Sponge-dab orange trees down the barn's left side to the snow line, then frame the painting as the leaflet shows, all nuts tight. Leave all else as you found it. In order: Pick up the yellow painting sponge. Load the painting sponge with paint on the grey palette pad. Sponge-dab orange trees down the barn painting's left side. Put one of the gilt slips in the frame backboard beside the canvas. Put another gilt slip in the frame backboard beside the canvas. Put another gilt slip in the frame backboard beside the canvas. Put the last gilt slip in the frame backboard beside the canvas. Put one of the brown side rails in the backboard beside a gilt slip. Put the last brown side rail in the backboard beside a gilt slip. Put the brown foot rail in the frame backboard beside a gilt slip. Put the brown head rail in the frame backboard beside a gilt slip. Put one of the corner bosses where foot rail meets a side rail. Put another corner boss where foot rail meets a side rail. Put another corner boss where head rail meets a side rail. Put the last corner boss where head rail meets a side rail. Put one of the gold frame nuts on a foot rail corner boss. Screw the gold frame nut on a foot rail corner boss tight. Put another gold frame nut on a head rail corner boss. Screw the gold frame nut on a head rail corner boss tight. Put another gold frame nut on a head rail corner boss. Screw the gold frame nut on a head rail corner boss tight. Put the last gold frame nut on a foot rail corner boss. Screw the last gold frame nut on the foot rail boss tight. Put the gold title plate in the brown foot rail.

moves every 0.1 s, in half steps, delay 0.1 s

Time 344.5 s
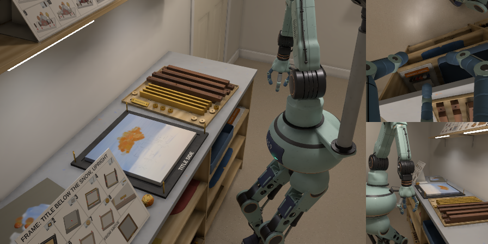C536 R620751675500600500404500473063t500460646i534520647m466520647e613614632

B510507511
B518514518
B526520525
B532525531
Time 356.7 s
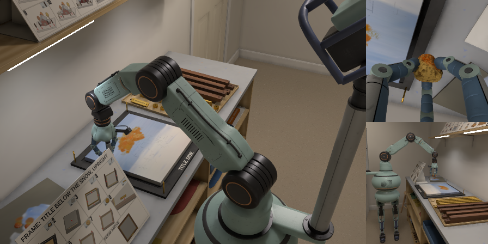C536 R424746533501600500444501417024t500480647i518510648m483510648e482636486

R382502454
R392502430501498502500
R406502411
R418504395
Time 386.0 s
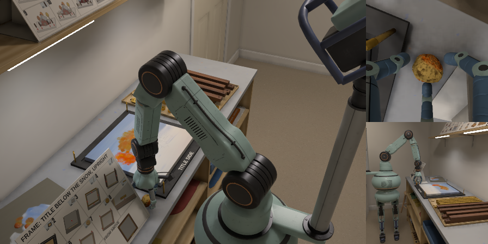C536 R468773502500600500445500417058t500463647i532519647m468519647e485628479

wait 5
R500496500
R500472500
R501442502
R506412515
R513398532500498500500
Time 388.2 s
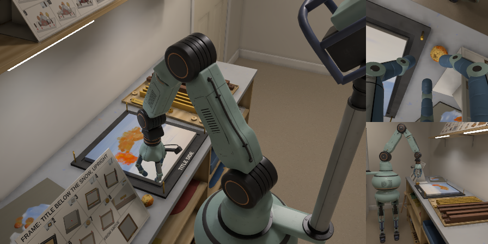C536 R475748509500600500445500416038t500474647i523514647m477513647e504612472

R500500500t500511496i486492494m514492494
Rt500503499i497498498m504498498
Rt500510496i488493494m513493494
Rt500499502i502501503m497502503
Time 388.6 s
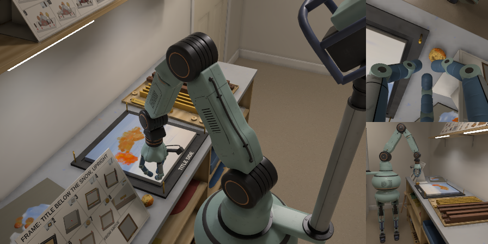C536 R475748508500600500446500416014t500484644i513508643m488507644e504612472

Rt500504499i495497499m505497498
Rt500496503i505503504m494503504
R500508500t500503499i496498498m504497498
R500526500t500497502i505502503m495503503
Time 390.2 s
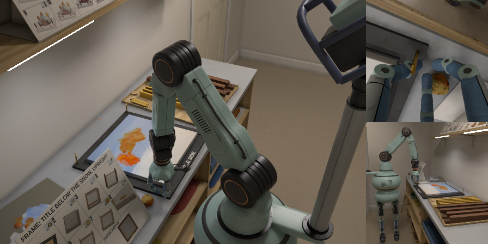C536 R483768507500600500447500415017t500483646i515508646m485508647e495622483

hold
R506500494
hold
R503494496t500499500
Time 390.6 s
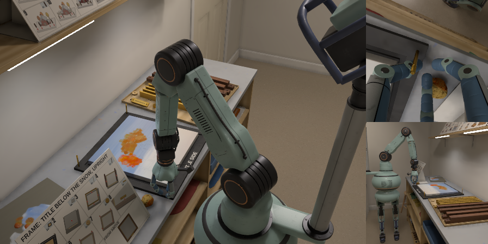C536 R485768506500600500447500415017t500484646i515508646m485508647e496622484

R497478499
R495456503
R497432502
R498422501
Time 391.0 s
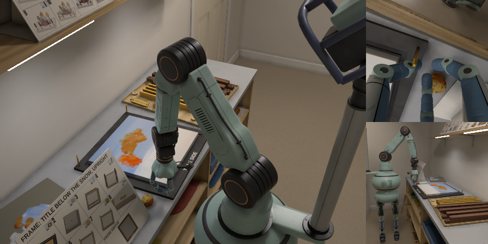C536 R484763506500600499446499416018t500482646i515508646m485508647e499619481

R500434500
R500456500
R501480502
hold
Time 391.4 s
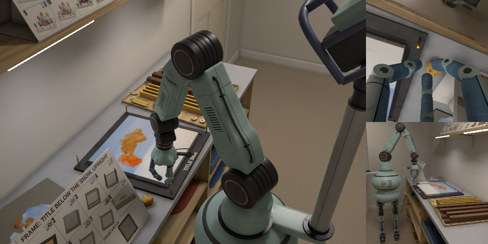C536 R484749506500600500446500416018t500483646i515508646m485508647e508610472

hold
hold
R508500523500504500500
R519500554500508500500
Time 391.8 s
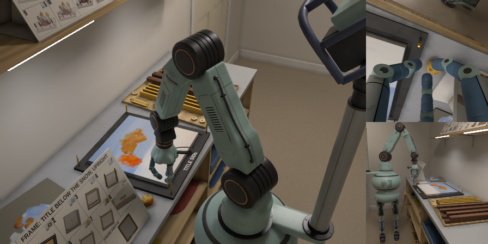C536 R484748506500600499446499416018t500483646i515508646m485508647e508610472

R531500584500512500500
R542500607500516500500
R546500619502518499500
R548500622502518499500
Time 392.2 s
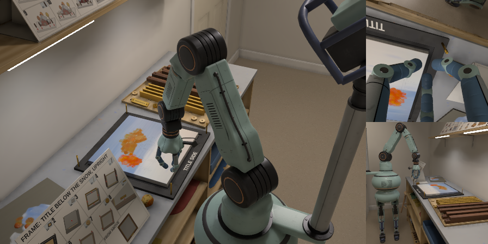C536 R490748523500600499439499421018t500483646i515508646m485508647e511613482

R546500623502518499500
R546500623502518499500
R546500623502518499500
R546500623502520499500
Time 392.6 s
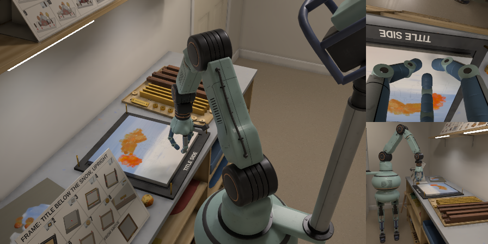C536 R501748550500600499428499430018t500483646i515508646m485508647e517619498

R549500624502520499500
R547498625502518499500
R545500621502518499500
R545500621502518499500
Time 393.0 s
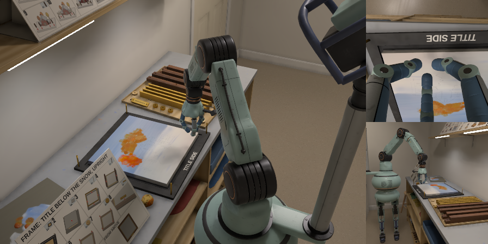C536 R512748581500600499418499443018t500483646i515508646m485508647e526634516

R544500620503518501500
R543500613503518501500
R535500591502514499500
R524502562502508499500
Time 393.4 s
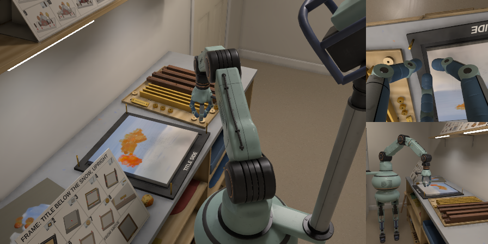C536 R521748604500600499412499453018t500483646i515508646m485508647e531648527

R511500533503504501500
hold
hold
hold
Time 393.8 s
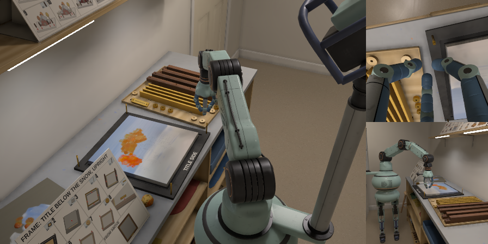C536 R524748613500600499410499457018t500483646i515508646m485508647e533657531

R499522503500504500500
R497544504499510498500
R497566504499510498500
R499578503502508499500
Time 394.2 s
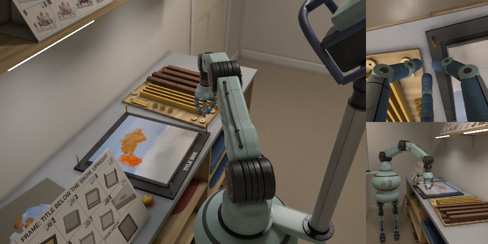C536 R524753613500600499408500460018t500483646i515508646m485508647e533660532

R500568500503506501500
R502550499
R508526498500500500500
R517508497
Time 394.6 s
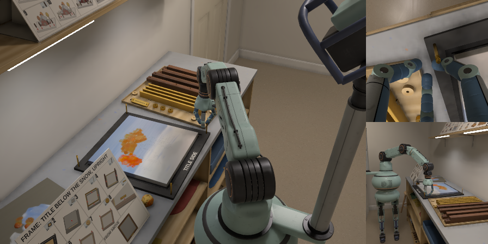C536 R524767613500600500407500464018t500483646i515508646m485508647e532668535

R525500491
R532498484
R541500479
R546500476i505495501
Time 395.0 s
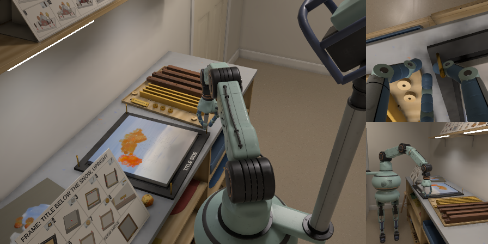C536 R528768612500600500407500464018t500483646i509515645m485508647e535666535

R543498478i507492502
R537498484i509490502
R522500490i510487501
R511500496i509486501
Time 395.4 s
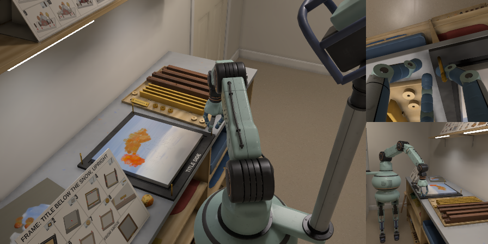C536 R536768607500600500406500465021t500483646i509520646m485508647e538660533

Ri509485500
Ri509484500
R506498499i509483500
R502484499i509483500
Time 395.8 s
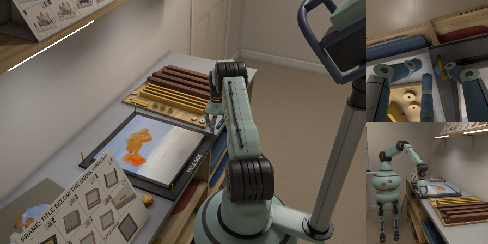C536 R536768607500600500406500465020t500483646i511517646m485508647e539660533

R497464502i509483499
R498438501i507483498
R502420499i506483497
R503428496
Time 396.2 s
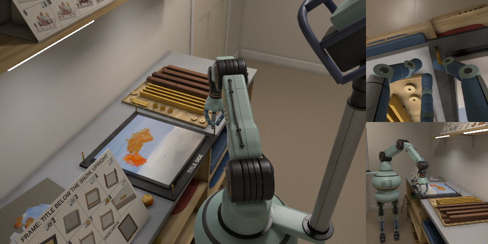C536 R535760607500600500406500465018t500483646i515506646m485508647e538656531

R500444500i498505501
R498472501i496509501
Ri496509501
Ri496507501
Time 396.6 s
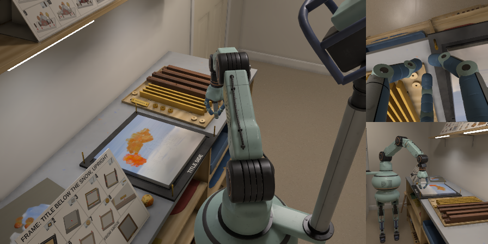C536 R536749607500600500407500464019t500483646i518501646m485508647e538650528

hold
R496500500
R475500496500494500500
R448502490500486500500
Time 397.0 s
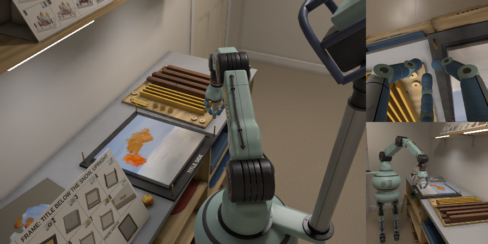C536 R535749607500600499407500464018t500483646i515508647m485508647e537649528

R415502484500480500500
R390504479500474500500
R376504476500470500500
R373504475500470500500
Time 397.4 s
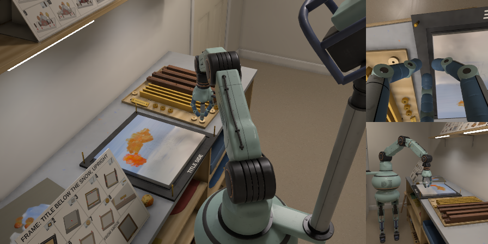C536 R518749604501600499413500450018t500483646i515508647m485508647e529649527

R372504476500468500500
R376504476500468500500
R375504474499470503500
R373504475499470503500
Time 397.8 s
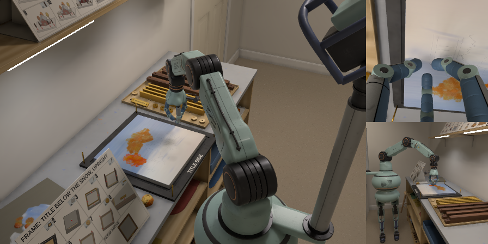C536 R490750598501600500428501431018t500483646i515508647m485508647e514651523

R376504476500470500500
R382504477500470500500
R407504481501478502500
R433502487499484503500
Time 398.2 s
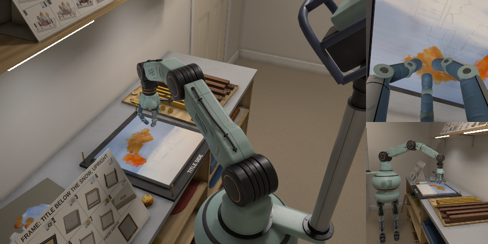C536 R462751593502600499445500416018t500483646i515508647m485508647e500660520

R467500494
hold
R500500500501500502500
hold
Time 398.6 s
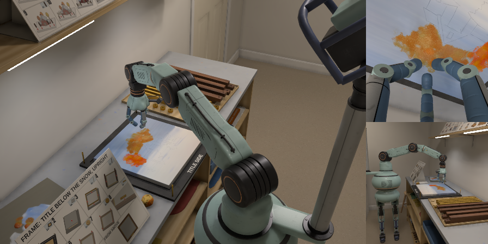C536 R453751591501600499451500413018t500483646i515508647m485508647e496664520

hold
hold
R501500502 B495500500
B487500500
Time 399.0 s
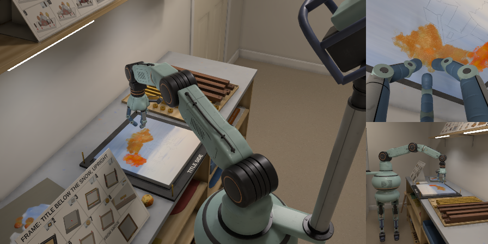C536 R453751591500600500451500413018t500483646i515508647m485508647e496664520

B477500500
B467500500
B459500501
B452500501
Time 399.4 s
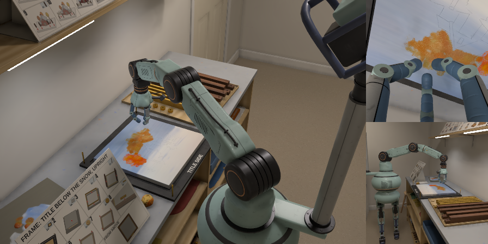C536 R457751599500600500451500413018t500483646i515508647m485508647e500664528

B446499500
B440499500
B437500501
B435500501
